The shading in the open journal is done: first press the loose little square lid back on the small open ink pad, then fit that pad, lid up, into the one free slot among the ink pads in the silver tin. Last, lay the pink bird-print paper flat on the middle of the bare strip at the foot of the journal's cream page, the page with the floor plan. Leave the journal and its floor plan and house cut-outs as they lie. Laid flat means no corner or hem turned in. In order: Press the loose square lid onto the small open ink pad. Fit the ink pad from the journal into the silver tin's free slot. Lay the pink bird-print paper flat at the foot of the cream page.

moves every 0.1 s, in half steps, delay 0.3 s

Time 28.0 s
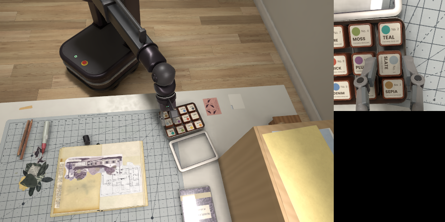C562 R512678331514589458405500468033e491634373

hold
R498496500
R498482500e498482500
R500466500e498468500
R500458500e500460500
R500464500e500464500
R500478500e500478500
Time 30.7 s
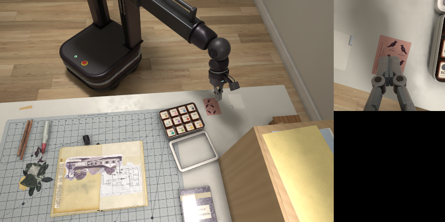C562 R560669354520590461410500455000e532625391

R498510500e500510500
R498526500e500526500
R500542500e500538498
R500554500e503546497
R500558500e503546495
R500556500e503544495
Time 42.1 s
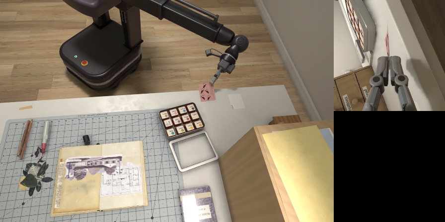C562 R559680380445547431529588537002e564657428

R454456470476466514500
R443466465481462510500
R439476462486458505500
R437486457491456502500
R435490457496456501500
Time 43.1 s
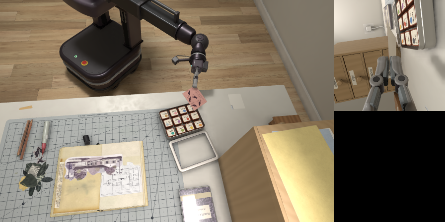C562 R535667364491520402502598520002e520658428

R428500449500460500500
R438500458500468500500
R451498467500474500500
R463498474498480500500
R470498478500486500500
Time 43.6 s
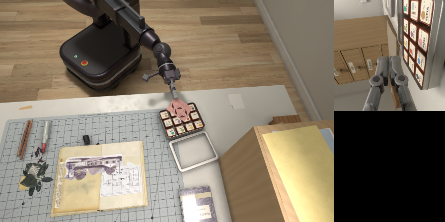C562 R518667352527520406494598520002e485658416

R476500482500488500500
R478500482500488500500
R479500484500490500500
R479500484500490500500
R479500486500490502500
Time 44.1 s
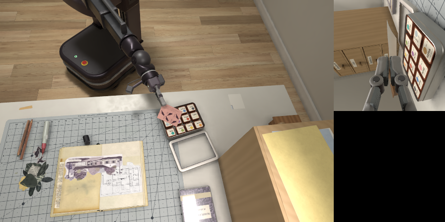C562 R506667344545520413491598518002e469658407

R477500484500490502500
R477500484500490500500
R474500479500488500500
R465500475500486500500
R456500468500482500500
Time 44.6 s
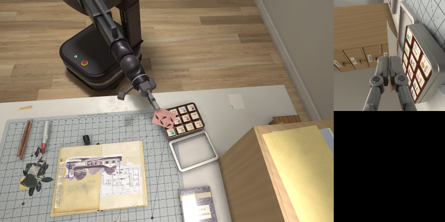C562 R500667339554520418489598516002e461658401

R441500456500476500500
R427500445500472500500
R418500440500474500500
R417502438500476502500
R420510441503480505500
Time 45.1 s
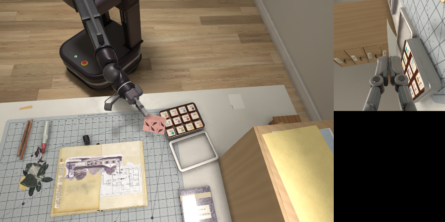C562 R489667331566520428487598515002e447658390

R427518445506484510500
R439528454509490513500
R453534465512494517500
R471538482514498520500
R483538494514500520500
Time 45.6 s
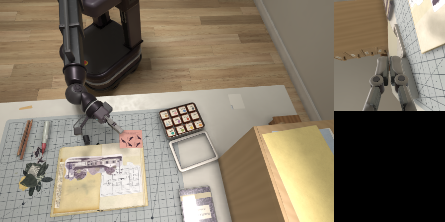C562 R468669315579524443480597514002e423658368

R491534502512500517500
R493528504511500515500
R495516503
hold
hold
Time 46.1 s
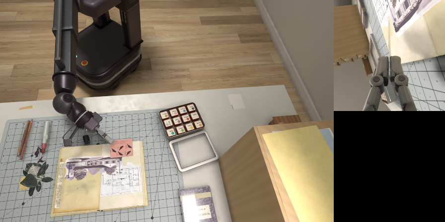C562 R460678310575543449465590524002e418657360

hold
R500500500500500500512
hold
hold
hold
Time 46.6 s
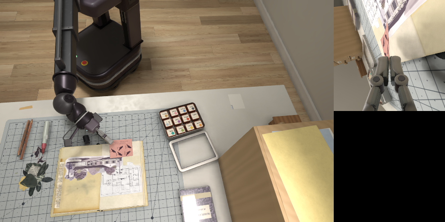C562 R459680311573547450461588526002e419657360

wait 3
R492500506
R482500514
R475498518
R473496518499500498500
R473482518494500490500
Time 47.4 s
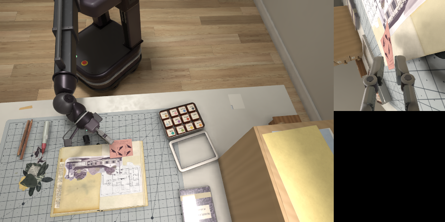C562 R459680311573547450461588526014e418657361

R475470516489500485500
R485478511491500487500
R495490503
hold
hold
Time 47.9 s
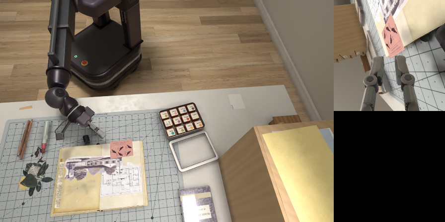C562 R453678316575542449465591524014e411657366

R496482516496500493532
R490466531489500485500
R486458540486502480500
R487462536486502480500
R492476523491500487500
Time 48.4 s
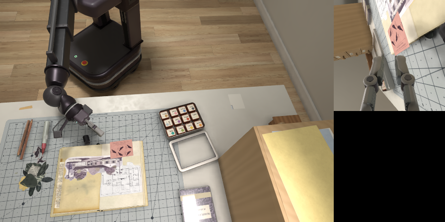C562 R451675317578535447471594520014e409658368

hold
hold
hold
hold
R500500500
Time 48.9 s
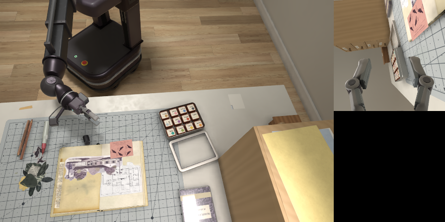C562 R449667325581520445483598511046e405657377

hold
hold
hold
hold
hold
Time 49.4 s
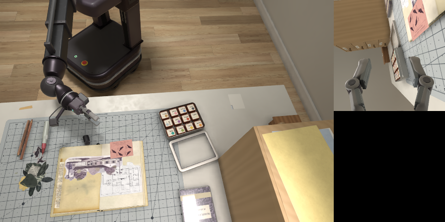C562 R449667325581520445483598511046e406657377

hold
hold
hold
hold
hold
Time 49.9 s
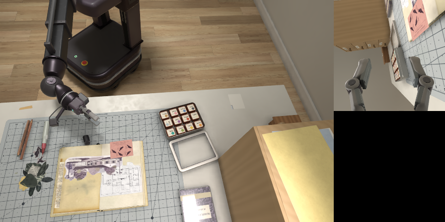C562 R449667325581520445483598511046e405657377

done
